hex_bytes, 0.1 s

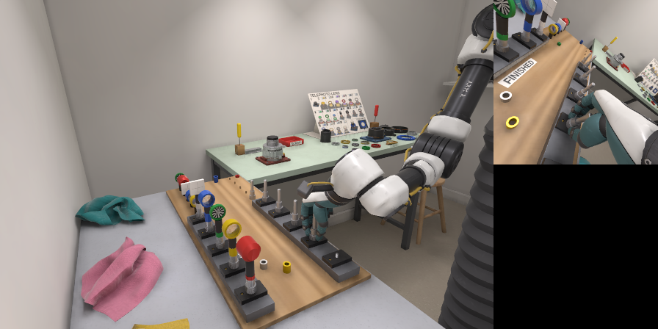R 152 398 601, 0 100 0, -34 -1 94, 12, tips 12 32 124, 24 59 125, 6 60 125, -10 43 56, -22 42 51. Base. Camera 459, -1 34 94, 100 4 0

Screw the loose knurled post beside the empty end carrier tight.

800800800800800800FFF80C7FF800800800800800800800800800800800800800800800800
